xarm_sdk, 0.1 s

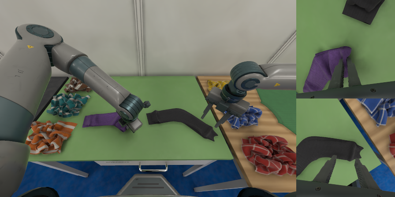R 406 -299 907, 0 0 -100, -70 -72 0, 56. L 425 114 819, 23 21 -95, -68 -66 -31, 11. Base. Head 0 48. Camera 134 -2 1369, 67 0 -75, 0 -100 0
right.set_servo_cartesian([406.2, -299.4, 907.2, -180.0, 0.1, -44.3])
right.set_gripper_position(372)
left.set_servo_cartesian([424.7, 113.9, 819.2, -161.8, -0.2, -45.9])
left.set_gripper_position(72)
base.move(0.0, 0.0, 0.0)
head.move(0.1, 48.0)

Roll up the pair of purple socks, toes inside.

right.set_servo_cartesian([406.1, -299.3, 907.3, -180.0, 0.1, -44.3])
left.set_servo_cartesian([427.6, 117.1, 818.6, -161.8, -0.1, -45.9])
left.set_gripper_position(39)
